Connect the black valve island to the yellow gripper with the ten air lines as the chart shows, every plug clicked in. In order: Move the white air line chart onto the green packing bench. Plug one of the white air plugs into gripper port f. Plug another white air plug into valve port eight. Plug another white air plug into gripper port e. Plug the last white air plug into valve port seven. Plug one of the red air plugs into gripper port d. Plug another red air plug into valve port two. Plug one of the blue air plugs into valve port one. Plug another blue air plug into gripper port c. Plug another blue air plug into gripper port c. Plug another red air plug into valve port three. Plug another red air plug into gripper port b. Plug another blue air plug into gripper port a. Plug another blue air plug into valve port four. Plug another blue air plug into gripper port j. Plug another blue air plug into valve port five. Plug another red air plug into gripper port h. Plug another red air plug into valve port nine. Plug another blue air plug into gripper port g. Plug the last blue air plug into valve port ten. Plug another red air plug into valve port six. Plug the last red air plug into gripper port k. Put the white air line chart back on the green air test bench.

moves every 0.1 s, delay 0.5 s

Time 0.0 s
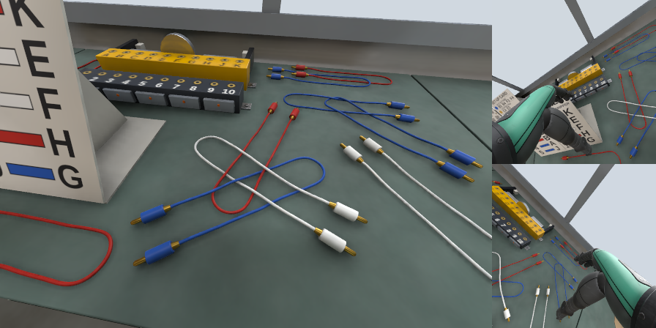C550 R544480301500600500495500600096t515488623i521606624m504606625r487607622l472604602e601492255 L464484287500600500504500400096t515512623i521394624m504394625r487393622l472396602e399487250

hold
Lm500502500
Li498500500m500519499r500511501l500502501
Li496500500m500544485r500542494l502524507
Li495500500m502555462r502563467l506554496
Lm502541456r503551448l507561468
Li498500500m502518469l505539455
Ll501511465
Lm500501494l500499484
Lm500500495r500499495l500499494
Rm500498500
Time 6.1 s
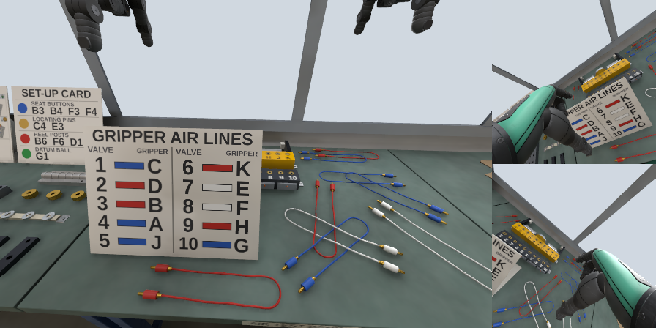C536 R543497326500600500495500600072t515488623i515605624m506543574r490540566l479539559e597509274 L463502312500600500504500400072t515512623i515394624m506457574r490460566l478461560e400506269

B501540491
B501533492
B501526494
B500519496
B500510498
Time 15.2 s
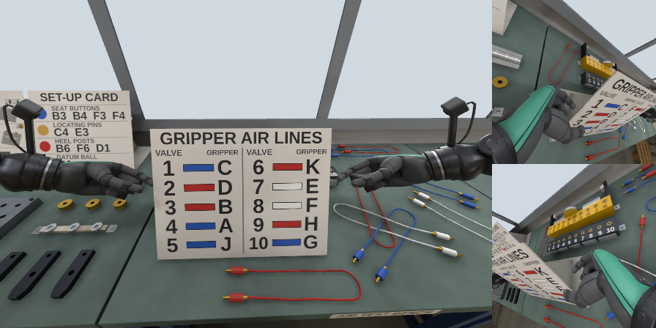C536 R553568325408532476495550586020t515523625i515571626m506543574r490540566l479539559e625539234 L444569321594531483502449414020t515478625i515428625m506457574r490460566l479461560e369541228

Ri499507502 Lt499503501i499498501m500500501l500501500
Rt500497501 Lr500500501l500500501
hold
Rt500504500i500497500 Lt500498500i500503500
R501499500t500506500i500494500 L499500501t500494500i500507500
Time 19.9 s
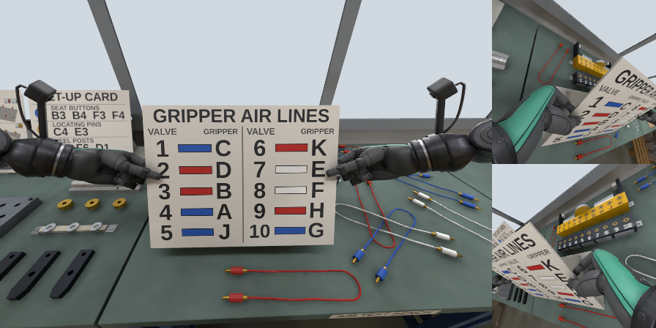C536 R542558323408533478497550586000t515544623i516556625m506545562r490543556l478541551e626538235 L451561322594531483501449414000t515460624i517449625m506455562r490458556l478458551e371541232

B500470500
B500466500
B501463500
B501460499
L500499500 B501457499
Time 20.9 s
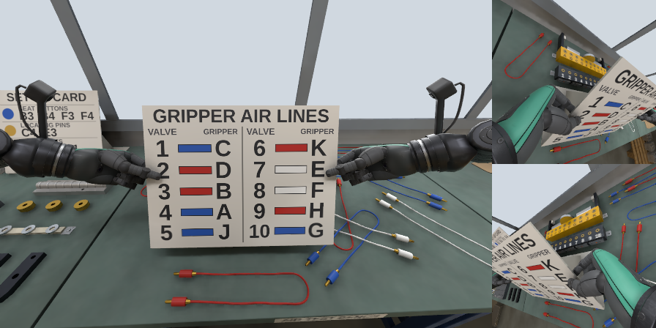C536 R542559323408533478497550586000t515544623i516556625m506545562r490543556l478541551e623538235 L451561322593531483501449414000t515460624i517449625m506455562r490458556l478458551e368541231

B501441499
Rt503526486i506473486 B501439499
B501437500
B501436500
B501434500
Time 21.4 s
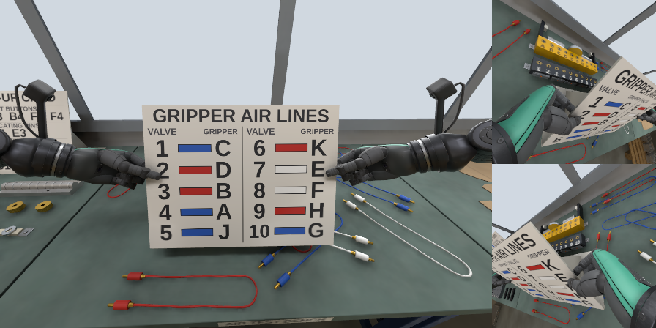C536 R542559323408533478497550586000t515544623i516556625m506545562r490543556l478541551e625538235 L451560322593531483501449414000t515460624i517449625m506455562r490458556l478458551e370541231

R501499500 B501433500
B501432500
B501431499
B501430499
B501430500
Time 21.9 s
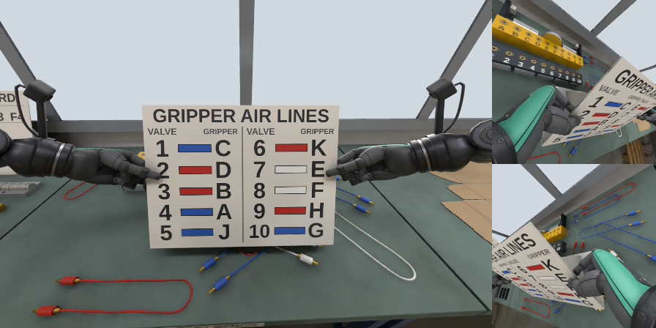C536 R542559323408533478497550586000t515544623i516556625m506545562r490543556l478541551e625538235 L451560322593531483501449414000t515460624i517449625m506455562r490458556l478458551e370541232

B501430500
B501430500
B501431500
B501431499
B501431499
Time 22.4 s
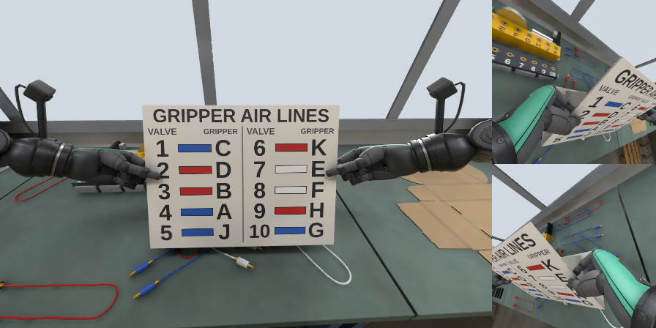C536 R542558323408532478497550586000t515544623i516556625m506545562r490543556l478541551e625538235 L451560322593531483501449414000t515460624i517449625m506455562r490458556l478458551e370541232

B501432500
B501434500
B501436499
B501437500
B501438500
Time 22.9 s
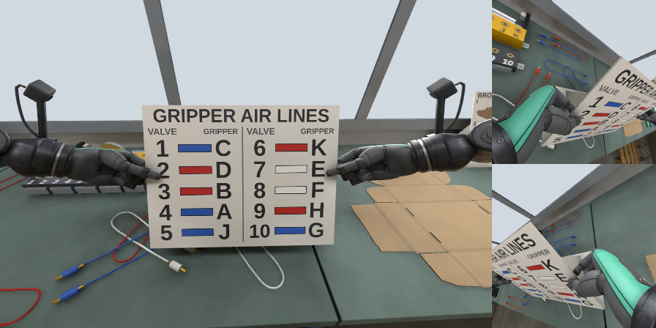C536 R542558323408533478497550586000t515544623i516556625m506545562r490543556l478541551e625538235 L451560322593531483501449414000t515460624i517449625m506455562r490458556l478458551e370541232

B501440500
B501443499
B501445500
B501447500
B500450500
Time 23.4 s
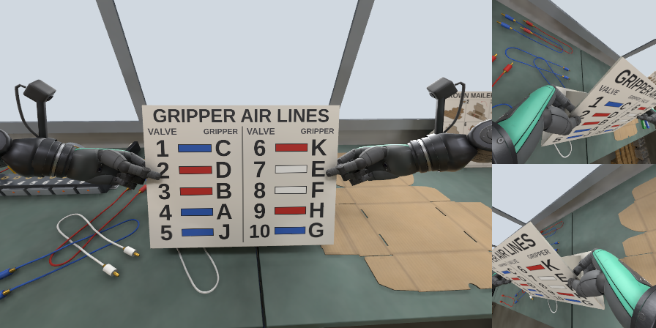C536 R542558323408533478497550586000t515544623i516556625m506545562r490543556l478541551e625538235 L451560322593531483501449414000t515460624i517449625m506455562r490458556l478458551e370541232

B500453499
B501456500
B501459500
B500463500
B500466500
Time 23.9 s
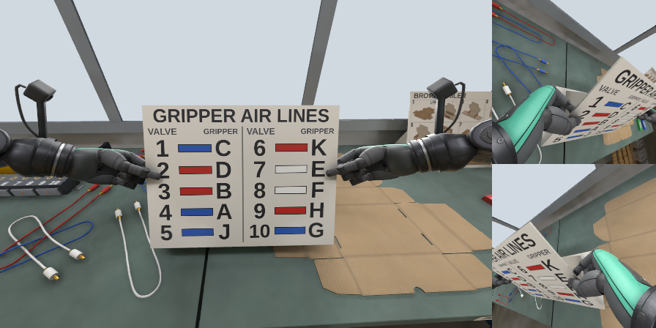C536 R542559323408532478497550586000t515544623i516556625m506545562r490543556l478541551e625538235 L451560322593531483501449414000t515460624i517449625m506455562r490458556l478458551e370541231

B501469500
B501473500
B500477499
Rt502526487 B500480499
B500483500
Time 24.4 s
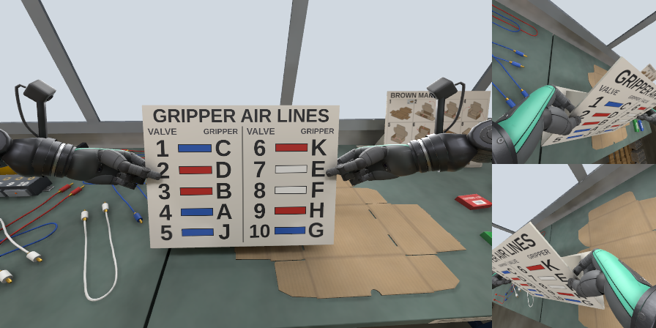C536 R542559323408532478497550586000t515544623i516556625m506545562r490543556l478541551e625538235 L451560322593531483501449414000t515460624i517449625m506455562r490458556l478458551e370541231

B500488501
B500492500
B501496500
hold
hold
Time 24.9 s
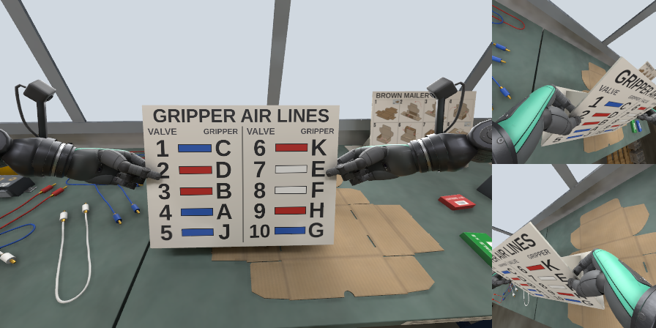C536 R542558323408532478497550587000t515544623i516556625m506545562r490543556l478541551e625538235 L451560322593531483501449414000t515460624i517449625m506455562r490458556l478458551e370541232

hold
hold
hold
hold
hold
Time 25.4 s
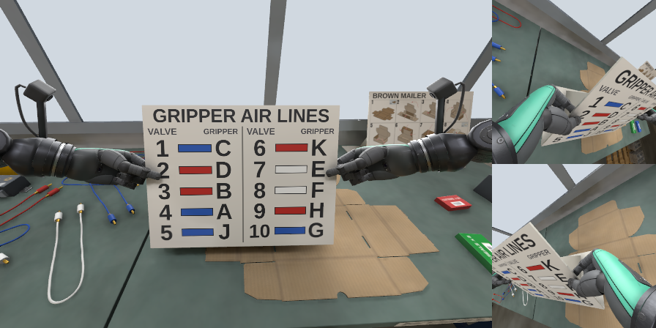C536 R542559323408532478497550586000t515544623i516555625m506545562r490543556l478541551e625538235 L451560322593531483501449414000t515460624i517449625m506455562r490458556l478458551e370541231

R500500507 L500500507
R500500517 L500501517
R500502529 L501502529
R500503538 L501503538
R500502543 L501503542
R500502543 L501503543
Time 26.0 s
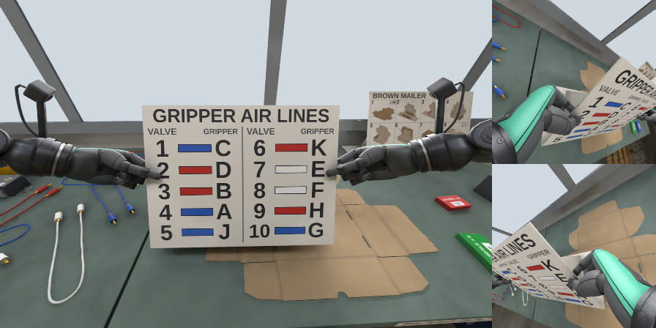C536 R542558323408532478497550586000t515544623i516555625m506545562r490543556l478541551e625538235 L451560322593531483501449414000t515460624i517449625m506455562r490458556l478458551e370541231

R499502543 L502502543
R499502543 L502502542e521503536
R499502543e477501536 L502503542
R499503542 L502503542
R499503539 L502504540
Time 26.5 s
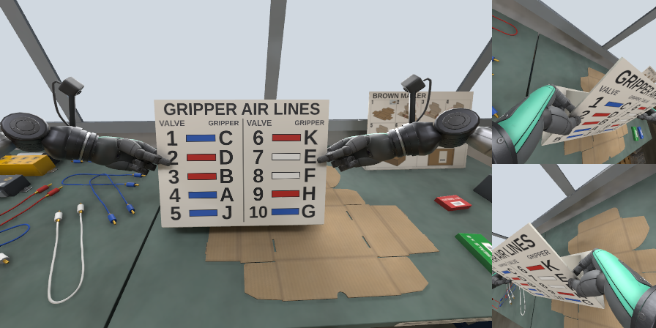C536 R542560339408532477496550586000t515544623i516555625m506545562r490543556l478541551e621541250 L451562338593531482501449414000t515460624i517449625m506455562r490458556l478458551e375546246

R499505534 L502506535
R498510523 L502510523
R498514512 L502515511
R498515503 L502515503
R498512500 L502513500
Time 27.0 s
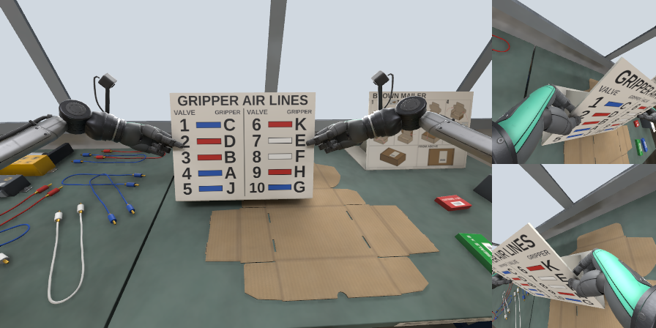C536 R542562364408532477496550586000t514544623i516555625m506545562r490543556l478541551e606544273 L452564363593531482500449414000t515460624i517449625m506455562r490458556l478458551e390549269

R498509499 L502508499
R498504499 L502505499
R498501498
hold
hold
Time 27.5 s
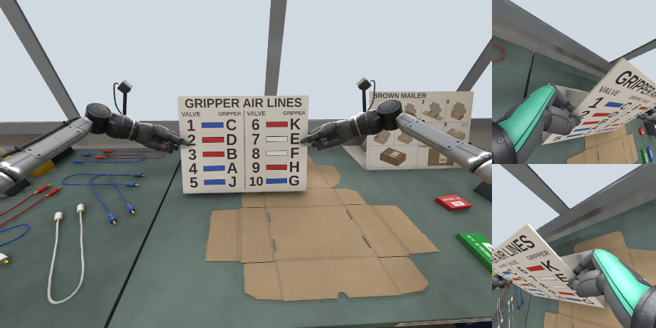C536 R542567374408532478497550587000t514544623i516555625m506545562r490543556l478541551e600546278 L452570372593532482501449414000t515460624i517449625m506455562r490458556l478458551e397551275

hold
R498500499t502513495i503485494 Lt502485494i503516493
Rt500501500i500499500 Lt499500500i500501500
Rt500499500i500501500 Lt500501500i500499500
Rt499499500i499502500 Lt500501500i500498500
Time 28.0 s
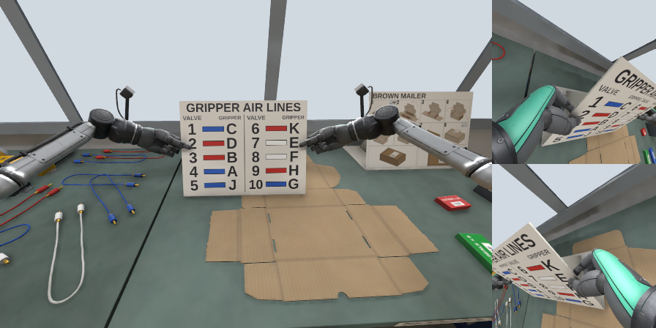C536 R542570374408532478497550587000t515543624i517556625m506545562r490543556l478541551e600547278 L452573372593532483501450414000t515461624i517449625m506455562r490458556l478458551e397552275

Rt500499499i500502499 Lt500502500
Rt500498500i500502500 Lt500502500i499496500
Rt500488500i499509500m500499504r500500503l500500502 L500500499t500507500i498487499m500501504r500500503l500501503
Rt500484501i499514501r500499504l500499503 Lt500514499i497475499m500502507r500501503
Ri499510500m500499508r500498507l501498506 Lt500512500i498478499r500502507l501502506
Ri500503500m500500504 Lt500506500i499492500m500500503r500501505l500501503
Rt501497500m500500506r500500503l500500503 Li501502500m500500502r500500504l501502503
Rm500500505r500500502l500500502 Li501505500m500500505r500500502l501501503
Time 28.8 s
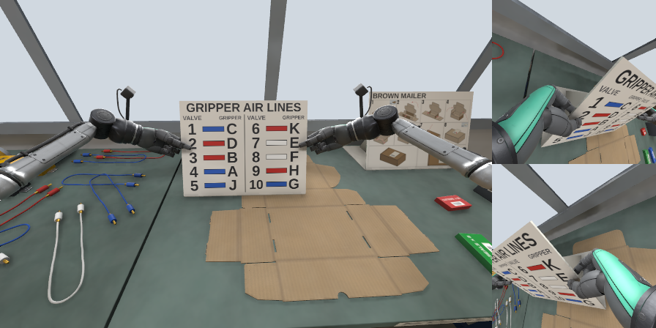C536 R542570374408532478497550587000t514540623i516560625m506545562r490543556l478541551e600548278 L452573372593532483501449414000t515465624i516448626m506455562r490458556l478458551e397552275

R510494493m500499503r500500502l500500502 L493497497t500499500r500500502
R527485481t500499500m500500502 L480494492m500500502r500500502
R537479473r500500502e527490475 L471491488m500499501l500500501
R537478472e525488473 L469489486
R535482477 L477491490
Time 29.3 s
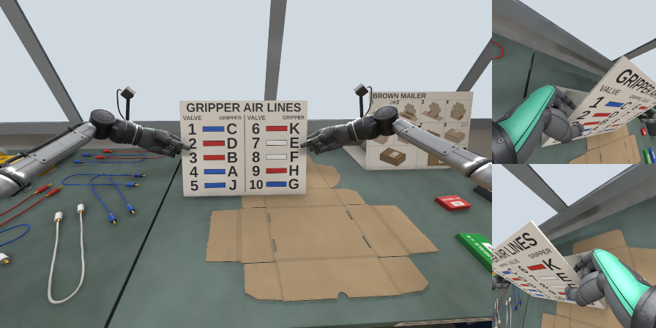C536 R542570374408532478497550587016t515525624i515570625m506543571r490541563l478540557e600548278 L452573372593532483501450414019t515477624i515429625m506457570r490459563l478461557e397552275

R536489486 L489496499
R525498498499500500500 L496497506499502500500
R504506509 L495496509
R486510515 L493493501500502500500
R479511517 L495492487
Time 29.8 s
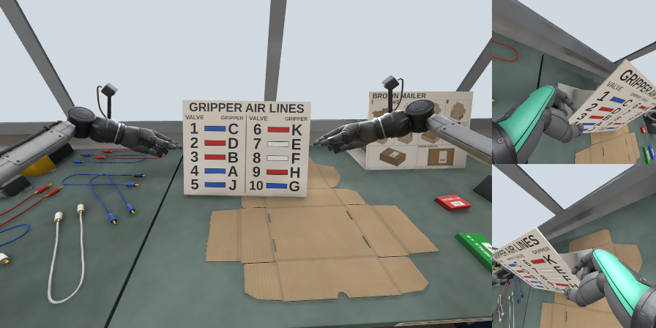C535 R557562363408533479497549587017t515524624i515570625m507543574r490541566l478540559e612544267 L440569368593532483501450414018t515476624i515430625m506456574r490459566l479461559e391551270

R480509516500501500500 L500489469e472496473
R484507513 L507488454
R490505510 L511488448501503501500
R495503508 L512490452502507502500
R499501505500502499500 L514493465503513504500
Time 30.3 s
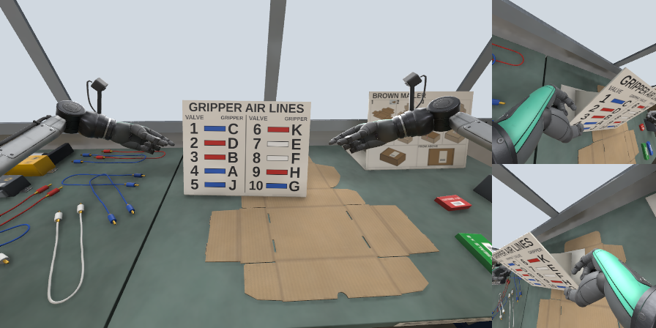C536 R561563365408532478497550586017t515524624i515570625m507543574r490541566l478540559e608544270 L437567368593531480499449414018t515476624i515430625m506456574r490459566l479461559e391550270

R503500503 L517497479504520506500
R506499499 L520499489506525508500
R505498494 L522501494507527509500
R504496488 L523501495507528510500
R503495483 L523501495508529510500e527492533
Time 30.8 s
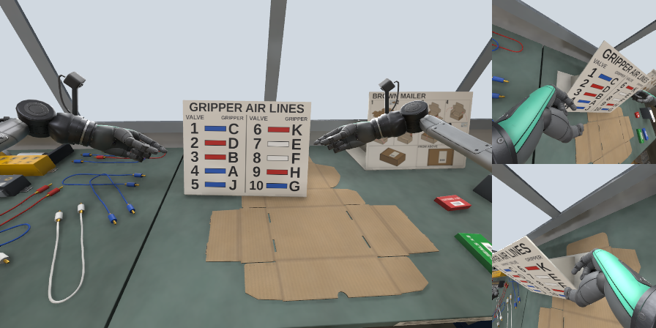C536 R555566371408532479498550586017t515524624i515570625m507543574r490541566l478540559e604546275 L441561345591534475495451413018t515476624i515430625m506456574r490459566l479461559e378548253

R502495481 L523501495509529510500e528490531
R501495480 L523500494509528509500e528491528
R501495480 L523501494510528507500e526492523
R501494479 L524499493512528505500
R501495479 L525498491513527504500
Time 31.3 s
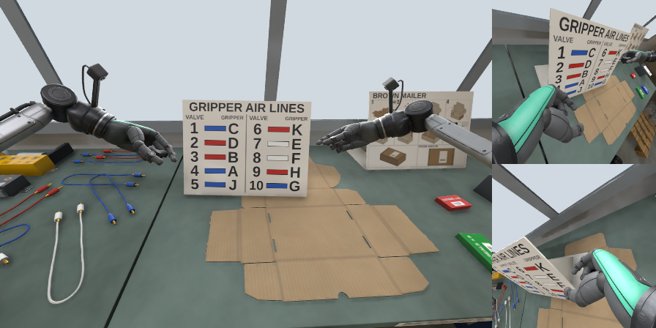C536 R557565368408533480500550586017t515524624i515570625m507543574r490541566l478540559e608545270 L451562338564552443462457418018t515476624i515430625m506456574r490459566l479461559e389546268

R502495479 L526498490513527503500
R502495480 L526498490514527502500
R501495480 L526498490514527502500
R500495480 L526498490514528502500
R501494480500500501500 L525498489513528502500
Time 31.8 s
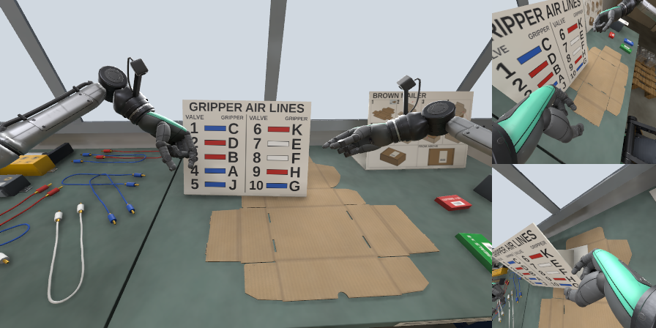C536 R557563358408533481500550586017t515524624i515570625m507543574r490541566l478540559e614544262 L461563335526568432431463437018t515476624i515430625m506456574r490459566l479461559e400543279

R501495480501500500500 L525499489513527501500e516493507
R500497482502499499500 L524500488514527500500
R497499485503498498500 L524501488514527497500
R494502489504497497500 L523502489513526494500
R492504492505497495500 L523505489512526492500
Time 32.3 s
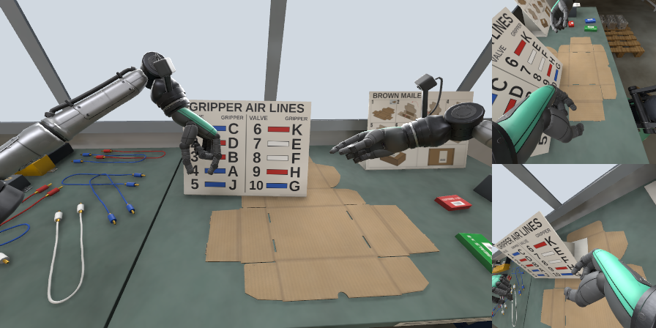C536 R558561348408533481500550586017t515524624i515570625m507543574r490541566l478540559e620543252 L473563331490585448409471471018t515476624i515430625m506456574r490459566l479461559e411540285

R491504493507496495500 L522506489511527491500
R490503493508496494500 L522506488511527490500
R490501493507497494500 L522506489511526490500e504507501
R489499493507497494500 L521507489511526490500e505506501
R488499493508497494500 L521506489511527490500
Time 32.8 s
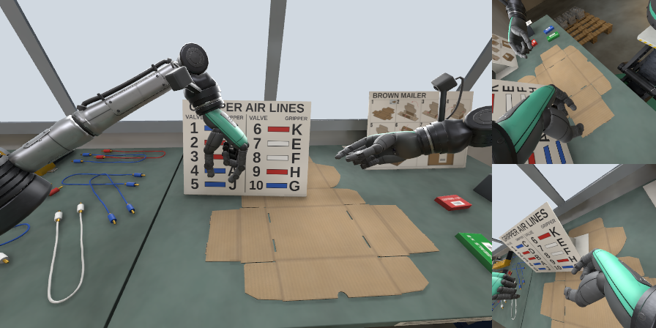C536 R557560339409537480499546589017t515524624i515570625m507543574r490541566l478540559e623541244 L487564326475595484404477517018t515476624i515430625m506456574r490459566l479461559e419540288

R488502493508497494500 L521507490510527489500
R488506493507497494500 L519509491508526488500
R489508493507498494500 L517509492507526487500
R489510493508498494500 L516510493505527486500
R489512493508498494500 L515512493502527485500
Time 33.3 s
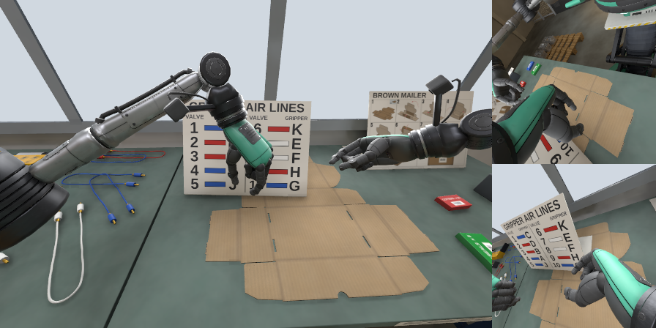C536 R552562335415549480498533594017t515524624i515570625m507543574r490541566l478540559e624540241 L499568321492599514420485559018t515476624i515430625m506456574r490459566l479461559e422545289

R489515493507498494500 L514512494501526484500e509515499
R491516494507498495500 L514513495501526484500
R492516495507498495500 L514514496501527484500e513508501
R493517495506499495500 L514514496500527484500e514502502
R494519495506499495500 L512515497498526485500e516497503
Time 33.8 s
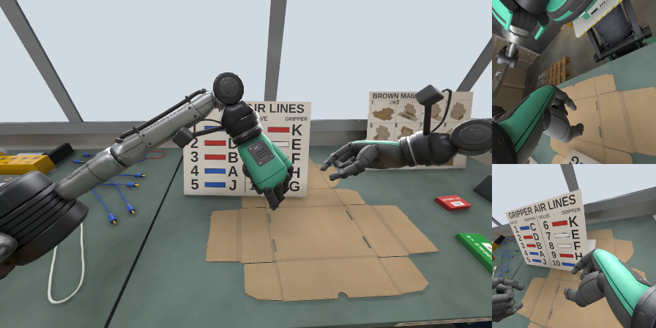C536 R546566332422560484497521598017t515524624i515570625m507543574r490541566l478540559e624540240 L509572317521595523451490587018t515476624i515430625m506456574r490459566l479461559e425552289

R495518496506499496500 L509516499497525486500e522499503
R496518498505499496500 L506517500496524486500e528504502
R498515498504500497500 L505515500495520489500
R499510499503500498500 L503511500496514493500
R500506499 L502506500498508496500
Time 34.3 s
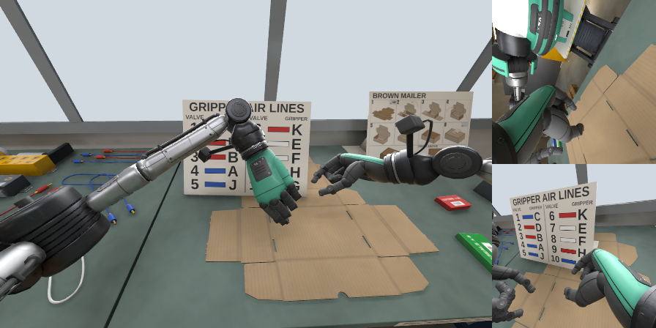C536 R541576329429570491495508600017t515524624i515570625m507543574r490541566l478540559e624540238 L519580313558581501502497600018t515476624i515430625m506456574r490459566l479461559e433557289

L501502500500503498500
hold
hold
B500501500
B500506500
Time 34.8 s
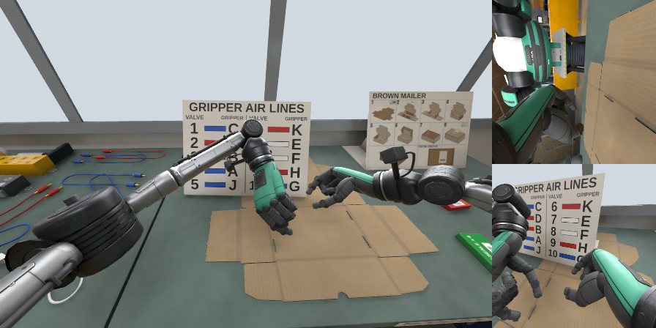C536 R540584328433574496494500600017t515524624i515570625m507543574r490541566l478540559e624541237 L522586312569567472536501593018t515476624i515430625m506456574r490459566l479461559e445558289

B500513500
B499520500
B499526500
B499532500
B499538500
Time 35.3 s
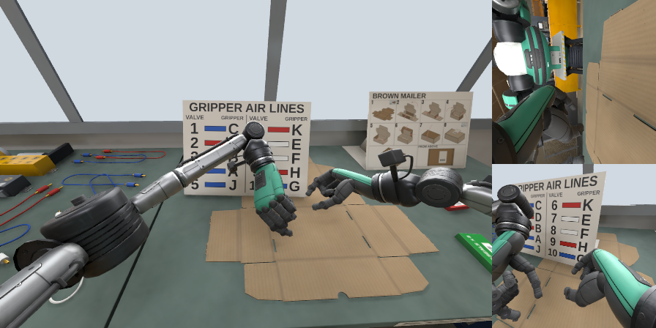C536 R540584328433574496494500600017t515524624i515570625m507543574r490541566l478540559e624541237 L522587312569567472537501593018t515476624i515430625m506456574r490459566l479461559e445558289

B498544500
B498550500
B498555500
B498559500
B498562500
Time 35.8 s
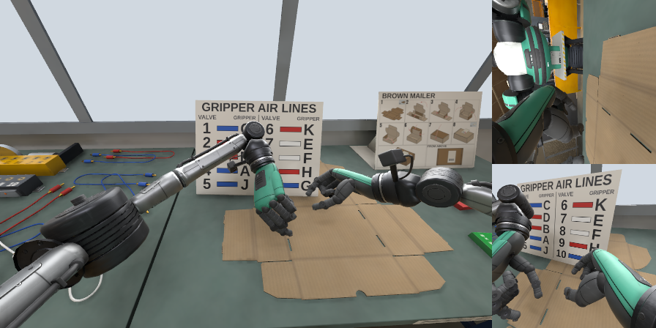C536 R540584328433574496494500600017t515524624i515570625m507543574r490541566l478540559e622541237 L522587312569567472537501593018t515476624i515430625m506456574r490459566l479461559e443558289

B498565500
B498568500
B498571501
B498572501
B497572500
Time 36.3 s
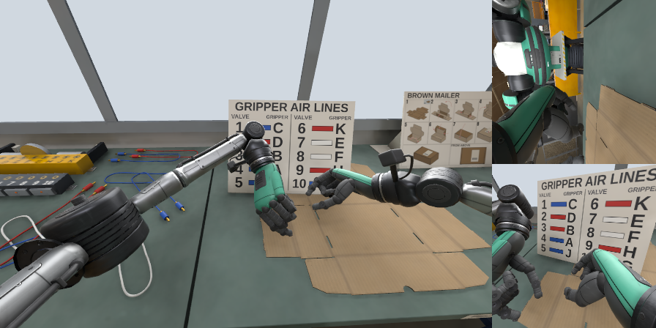C536 R540584328433574496494500600017t515524624i515570625m507543574r490541566l478540559e624541237 L522587312569567472537501593018t515476624i515430625m506456574r490459566l479461559e445558289

B497572500
B498572500
B498571500
B498569500
B498566500
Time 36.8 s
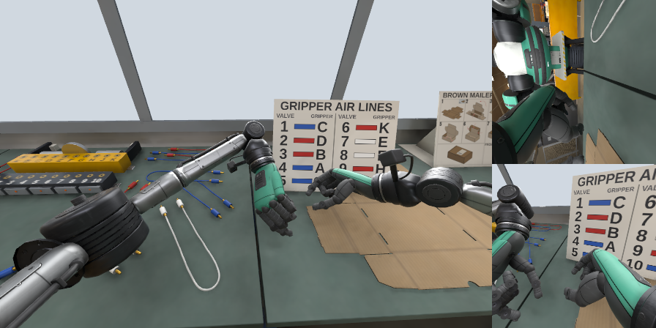C536 R540584328433574496494500600017t515524624i515570625m507543574r490541566l478540559e621541237 L523587312569567472537501593018t515476624i515430625m506456574r490459566l479461559e442558289

B498563500
B497560500
B498555500
B498550500
L501500500 B499545501
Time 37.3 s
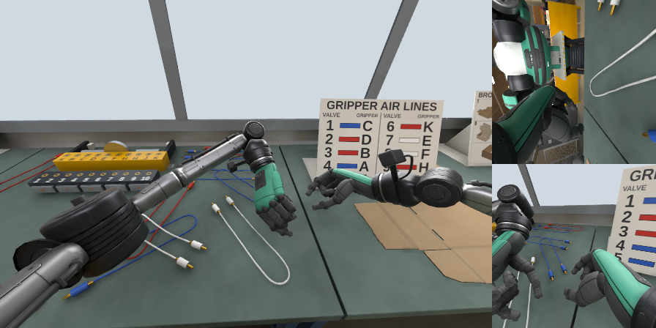C536 R540584328433574496494500600017t515524624i515570625m507543574r490541566l478540559e621541237 L523587312569567472537501593018t515476624i515430625m506456574r490459566l479461559e442558289

B499540500
B499534500
B499527500
B499520500
B499514500
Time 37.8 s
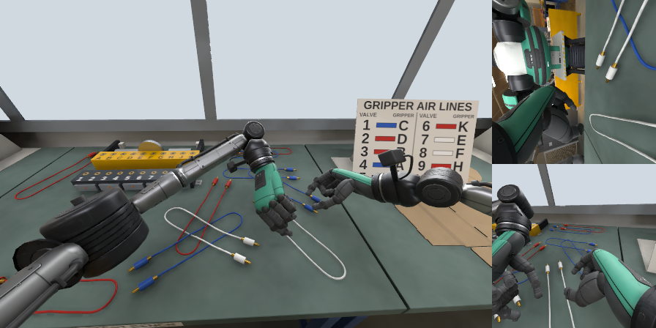C536 R540584328433574496494500600017t515524624i515570625m507543574r490541566l478540559e625541238 L523587313569566472537501593018t515476624i515430625m506456574r490459566l479461559e446558289

B500508500
hold
hold
hold
hold
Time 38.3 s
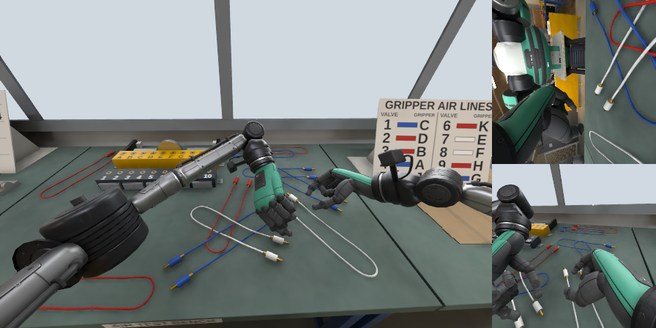C536 R540584328433574496494500600017t515524624i515570625m507543574r490541566l478540559e624541237 L523587312569566472537501593018t515476624i515430625m506456574r490459566l479461559e445558289

hold
hold
hold
L501502500
L502511501
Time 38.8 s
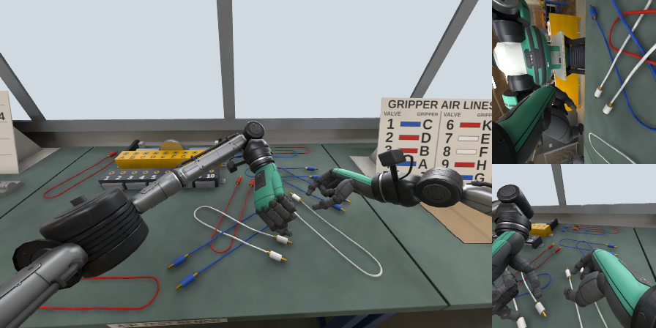C536 R540584328433574496494500600017t515524624i515570625m507543574r490541566l478540559e624541237 L522587312569567472537501593018t515476624i515430625m506456574r490459566l479461559e445558289

L504522502
L505531503500499499500e508507497
L506536503e508504498
L504532502e507501499
L502524501e505500499
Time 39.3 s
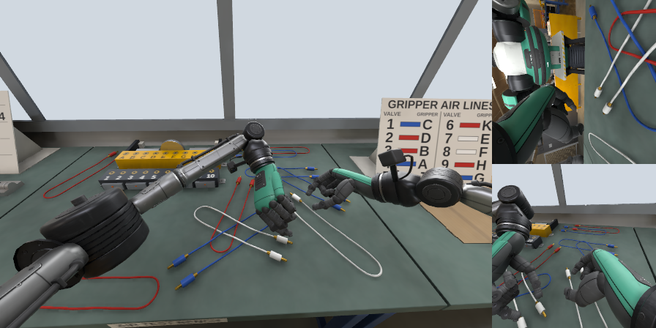C536 R540584328433574496494500600017t515524624i515570625m507543574r490541566l478540559e624541237 L523589313569567472537501593018t515476624i515430625m506456574r490459566l479461559e446559289

L500516501501500500500e502499500
L500511500e501499500
L500509500t502500500e501501499
L500509500e500502499
Le499503499
